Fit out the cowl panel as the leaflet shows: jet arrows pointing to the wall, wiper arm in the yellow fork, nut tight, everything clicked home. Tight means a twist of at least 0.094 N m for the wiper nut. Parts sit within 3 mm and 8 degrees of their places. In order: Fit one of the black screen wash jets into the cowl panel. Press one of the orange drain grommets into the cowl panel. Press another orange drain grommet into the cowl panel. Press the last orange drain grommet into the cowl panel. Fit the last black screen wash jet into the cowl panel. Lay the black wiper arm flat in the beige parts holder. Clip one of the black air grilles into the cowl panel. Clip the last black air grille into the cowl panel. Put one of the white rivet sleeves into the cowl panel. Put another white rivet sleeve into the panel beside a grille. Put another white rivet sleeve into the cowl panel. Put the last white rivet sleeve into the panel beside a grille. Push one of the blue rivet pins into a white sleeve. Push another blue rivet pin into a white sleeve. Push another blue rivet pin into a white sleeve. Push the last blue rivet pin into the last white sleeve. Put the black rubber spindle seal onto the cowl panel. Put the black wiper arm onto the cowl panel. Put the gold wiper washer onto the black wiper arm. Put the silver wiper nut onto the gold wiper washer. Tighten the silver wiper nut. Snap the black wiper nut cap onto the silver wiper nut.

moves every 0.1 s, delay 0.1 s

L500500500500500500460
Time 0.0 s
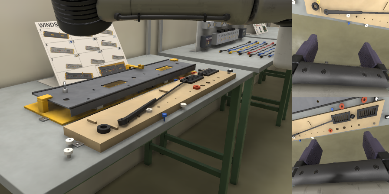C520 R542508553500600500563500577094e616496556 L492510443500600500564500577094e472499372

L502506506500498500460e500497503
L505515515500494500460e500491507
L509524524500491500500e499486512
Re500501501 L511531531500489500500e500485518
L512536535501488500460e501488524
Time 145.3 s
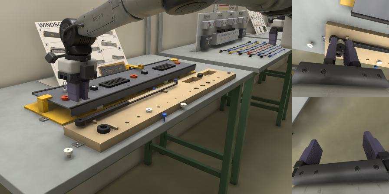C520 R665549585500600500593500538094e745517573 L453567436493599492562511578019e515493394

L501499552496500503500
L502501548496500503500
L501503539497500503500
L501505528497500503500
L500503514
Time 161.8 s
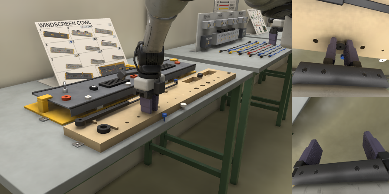C520 R665549585500600500593500538094e745517573 L504584450501600500562500578020e519484390

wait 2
L500490500e506501493
L500480500
L500473500
L500472502
L501475515
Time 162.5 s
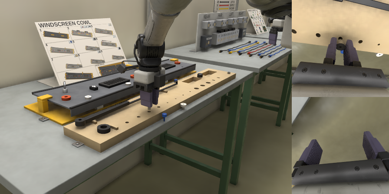C520 R665549585500600500593500538094e745517573 L504577450500600500562500578020e523483387

L504481530501500499500
L506488544502500498500
L506494550503500498500
L506497553503500498500
L506498553503500498500
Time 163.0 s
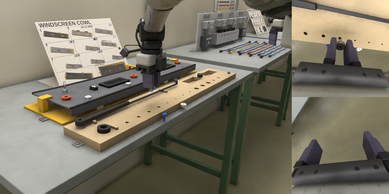C520 R665549585500600500593500538094e745517573 L506568469503600503562496578020e514487397

L506499553503500498500
L507499553503500498500
L507499553503500498500
L507499553503500498500
L507499552503500498500
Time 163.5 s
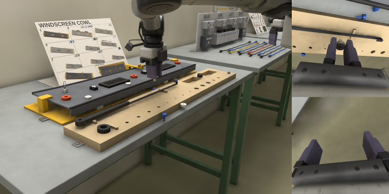C520 R665549585500600500593500538094e745517573 L509567497507599508562490578020e503496418

L507499553503500498500
L506499553503500498500e489511546
L506499552503500498500e492509546
L506499551503500498500e495509544
L507501546503500498500
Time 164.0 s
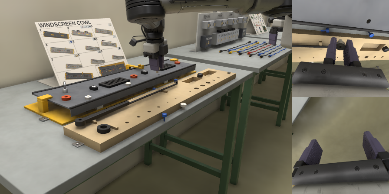C520 R665549585500600500593500538094e745517573 L513567525511599512561484577020e498503442

L505503537503500498500
L503506527
L502504514
L501501505501500500500
L500500500
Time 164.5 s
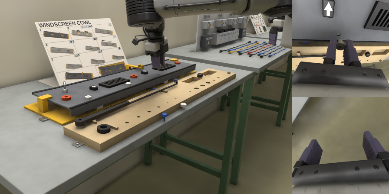C520 R665549585500600500593500538094e745517573 L515568539513598515561480577020e498506453

hold
hold
hold
L500510500
L500519500501500501500
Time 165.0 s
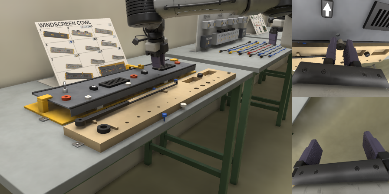C520 R665549585500600500593500538094e745517573 L515568539513598516561479577020e498506453

L501519499
L500511499
L499504499
L498502499499500501500
L499501499495500504500
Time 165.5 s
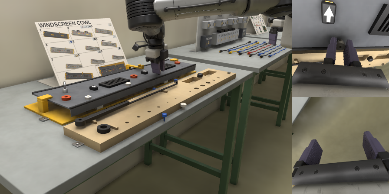C520 R665549585500600500593500538094e745517573 L515575539512598517561479577020e498508453

L500500500491500507500
L501500501489500509500
L501501501490500508500
L501503501493500505500
L501506501
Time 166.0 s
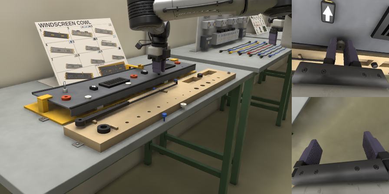C520 R665549585500600500593500538094e745517573 L515576540500600501562500578020e499509462

L500507500
L500506500
L500503500
hold
hold
hold
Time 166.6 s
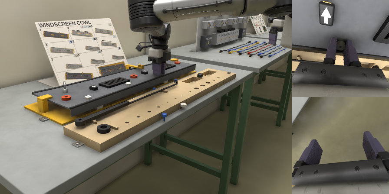C520 R665549585500600500593500538094e745517573 L515578540499600500562500578020e499510462

hold
L501501500
hold
hold
L501501500500500500514
L501501500500500500506
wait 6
L500496500
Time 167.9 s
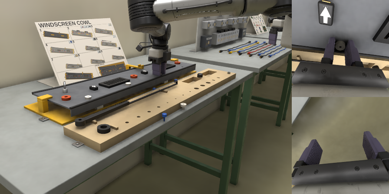C520 R665549585500600500593500538094e745517573 L516578540499600500562500578026e499510462

L501490497500500500511
L502485484500502500500
L503485469500504500500
L505491456500505500500
L507497450500506500500
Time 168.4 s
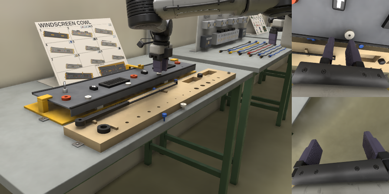C520 R665549585500600500593500538094e745517573 L517572531499600501565500576033e498507456

L507500447499506500500
L507500447499506499500
L507501447500507499500
L507502447500507499500
L507502449499506500500
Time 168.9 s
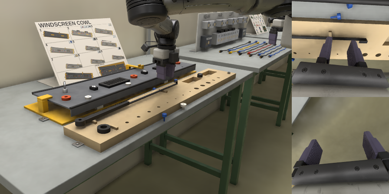C520 R665549585500600500593500538094e745517573 L520572504500600501574500568037e499502431

L506503453499506500500
L505505462499506499500
L504506472500505499500e509493477
L502505486
L501502496
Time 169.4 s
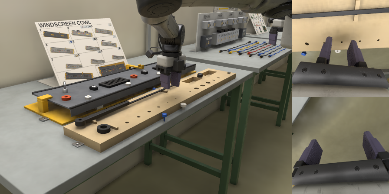C520 R665550584500600500593500538094e745518573 L523575483500600500580500560037e506495411

hold
hold
B500499501
L500500499 B503494511
B508485528
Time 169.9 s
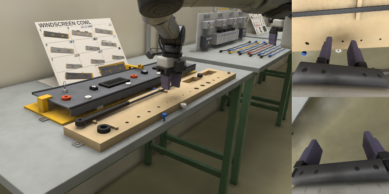C520 R665549585500600500593500538094e745517573 L523575483500600500580500560037e506494411

B514475546
R502499502 B517468558
B517464562
B514466558
B510472547
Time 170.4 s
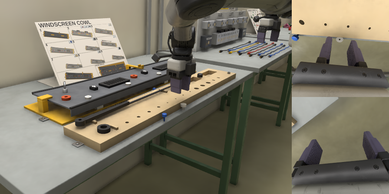C520 R652549600500600500583500556094e732517604 L533575471500600500566499575037e531494397

B506483529
hold
L498499499
hold
hold
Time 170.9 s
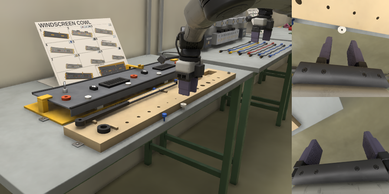C520 R648549602500600500580500560094e728517612 L536575468500600500562500578037e538494394

hold
hold
hold
L500505501
L501511502
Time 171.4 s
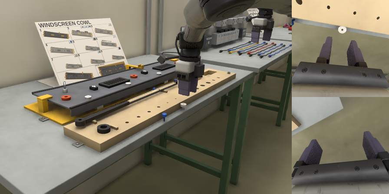C520 R648549602500600500580500560094e728517611 L536575468500600500562500578037e538494394

L501519502
L500524500
L500524499
L500519500
L500511500
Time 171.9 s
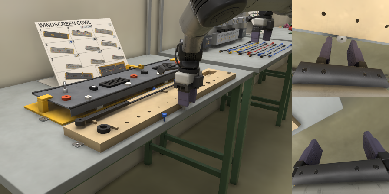C520 R648549602500600500580500560094e728517612 L536586469500600500562500578037e534498399

hold
hold
L500499500500500500463
hold
L500500500
hold
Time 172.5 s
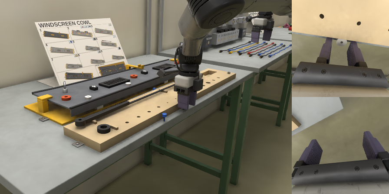C520 R648549602500600500580500560094e728517612 L536587469500600500562500578034e534498399

hold
hold
hold
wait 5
L499487501
L499473501
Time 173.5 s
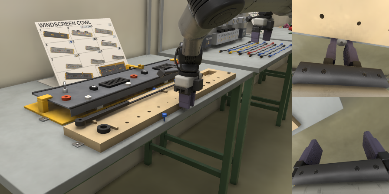C520 R648549602500600500580500560094e728517612 L536587469500600500562500578020e534498399

L500465500
L501464502
L502470517
L503479533501500499500
L505488548502500498500
